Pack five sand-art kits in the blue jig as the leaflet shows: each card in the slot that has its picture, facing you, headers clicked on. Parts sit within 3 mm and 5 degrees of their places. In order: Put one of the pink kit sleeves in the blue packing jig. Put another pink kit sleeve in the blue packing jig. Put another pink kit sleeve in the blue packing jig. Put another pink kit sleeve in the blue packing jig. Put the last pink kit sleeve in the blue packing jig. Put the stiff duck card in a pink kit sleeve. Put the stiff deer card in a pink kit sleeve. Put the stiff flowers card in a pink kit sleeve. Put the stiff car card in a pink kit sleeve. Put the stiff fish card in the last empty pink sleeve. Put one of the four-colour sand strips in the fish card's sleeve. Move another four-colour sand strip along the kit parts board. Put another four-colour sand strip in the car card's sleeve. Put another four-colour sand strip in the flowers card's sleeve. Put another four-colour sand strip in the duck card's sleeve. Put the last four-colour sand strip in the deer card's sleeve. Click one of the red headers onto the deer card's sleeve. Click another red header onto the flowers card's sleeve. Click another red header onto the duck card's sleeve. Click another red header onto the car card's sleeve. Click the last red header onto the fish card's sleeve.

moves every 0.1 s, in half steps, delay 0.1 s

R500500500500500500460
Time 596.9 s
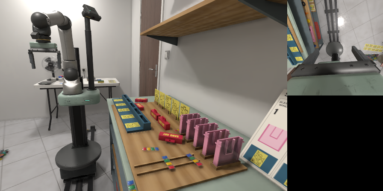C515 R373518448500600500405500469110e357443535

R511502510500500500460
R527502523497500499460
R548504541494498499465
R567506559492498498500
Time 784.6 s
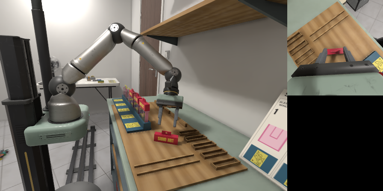C515 R529569391486585449404500527053e467470451

hold
R500520500
R500538500500498500500
R500542500
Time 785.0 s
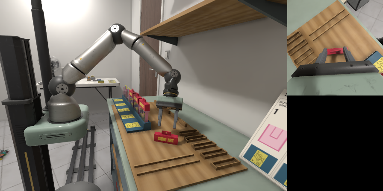C515 R528572391486585449404500526053e467471452

R501534502
R501518502
R500506500500500500477
hold
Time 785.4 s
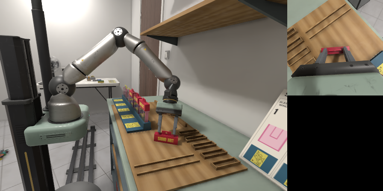C515 R529578391487585449403500526051e470475453

hold
hold
R500496500
R500476500
R502456506500498500500
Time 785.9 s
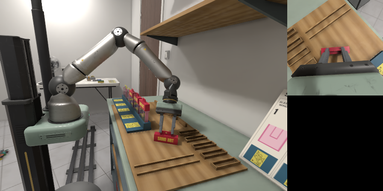C515 R528577391486585449403500526039e469474453

R504442528500488500500
R507440555498474501500
R508448583498462501500
R511460602500452500500
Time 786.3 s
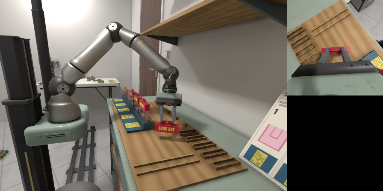C515 R529566397492585447401500516039e462468454

R504466614500446500500
R493468619500444500500
R484470620501442502500
R475470616501442502500
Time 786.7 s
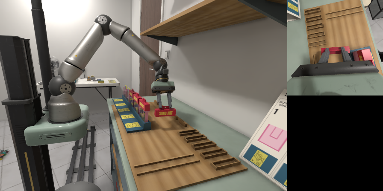C515 R530557425516585449405500470039e442456459

R468468613500442500500
R461468613500442500500
R457470614500442500500
R453470611500442500500
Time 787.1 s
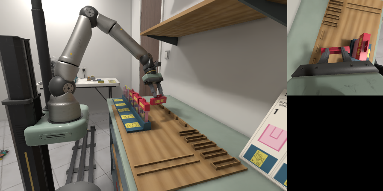C515 R523550447535585459424500435039e430450455

R449470609501444502500
R443468608501444502500
R437470605500444500500
R430470602500444500500
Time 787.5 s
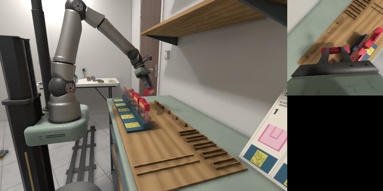C515 R512543472549585478459500409039e418445446

R424472596501446502500
R418472591501448502500
R412476585500450500500
R411484576500454500500
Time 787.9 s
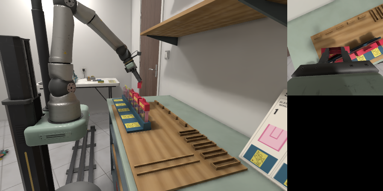C515 R495537494553585500500500400039e411442436

R423506561501462502500
R444526546501472502500
R467538526500484500500
R488538510500494500500
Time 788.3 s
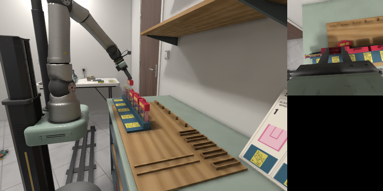C515 R478537508551585516529500404039e408442432

R498524501501498502500
R502508499
hold
hold
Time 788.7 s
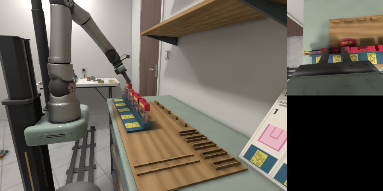C515 R477543509550585518532501405039e408442435

R500506500
R497512499
R497520499497500499500
R500522500
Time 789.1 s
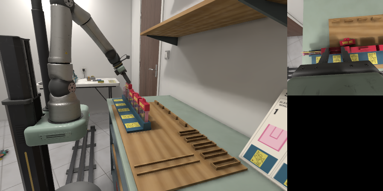C515 R476544509550585518532501405039e409442436

R501520502
R500518500
R500516500
R500514500
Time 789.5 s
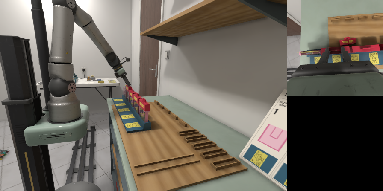C515 R476549509550585517532499405039e410443439

R502516499
R502520499
R503520501501500502500
R503522501499500503500
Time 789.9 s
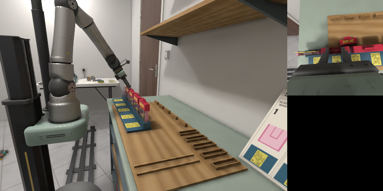C515 R477552509551585517532500405039e410443442

R503522501
R500520500
R499510498
R497498499498500501500
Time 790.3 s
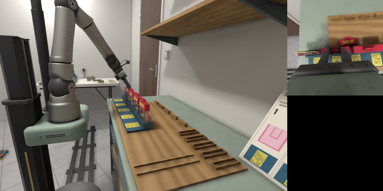C515 R477552509551584517532500405039e410443442

R497490499
R497482499
hold
R499496498
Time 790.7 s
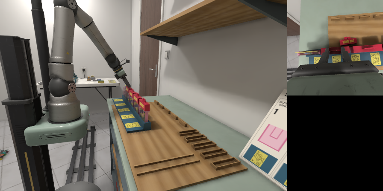C515 R477550509551585517532500405039e410443440

hold
hold
hold
hold
